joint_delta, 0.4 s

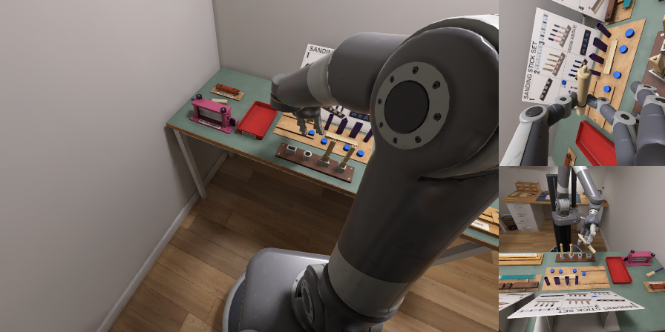R joints -12 9 6 121 -90 47 -103, 652 8 227, 66 -44 -61, -67 2 -74, 9, tips 0 -17 175, 30 94 176, 0 15 178, -30 106 172. Torso joints 712. Base. Camera 12 167 715, 57 8 -82, 13 -99 0

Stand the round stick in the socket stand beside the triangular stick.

R475453509584445550276491t500527486i500500500m500458475r500502498 B500500500
